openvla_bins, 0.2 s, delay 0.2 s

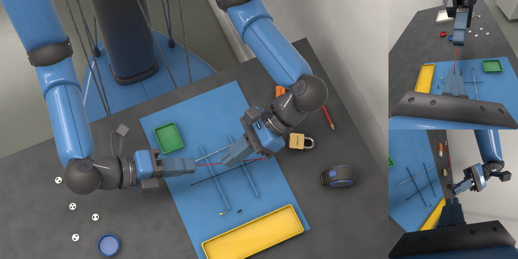R -12 77 1176, 92 -6 38, 31 -48 -82, 5. L 76 64 1204, -68 61 41, -30 -74 60, 1. Base. Camera 2153, 0 -33 -95

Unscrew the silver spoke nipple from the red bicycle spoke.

128 129 128 44 134 93 0 128 128 128 128 128 128 0 128 128 128
